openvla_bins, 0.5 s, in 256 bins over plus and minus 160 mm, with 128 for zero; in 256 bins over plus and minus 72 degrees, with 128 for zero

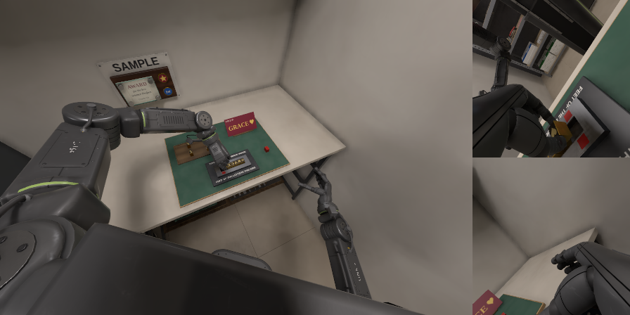R 287 78 622, -62 -57 54, 78 -54 31, 81, tips 13 -10 103, 18 89 104, 3 90 105, -11 90 102, -24 88 86. L -53 30 670, 29 46 84, -39 -75 54, 9, tips 13 -26 104, 12 -55 105, 6 -38 53, -9 -36 47, -18 -35 43. Base. Camera 624, 0 -59 -81

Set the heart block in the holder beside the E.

128 128 128 128 128 128 255 128 128 128 128 128 128 128 128 128 128 128 128 128 128 128 129 131 135 128 128 128 0 128 128 128 128 128 128 128 128 128 128 128 128 128 128 128 128 128 128
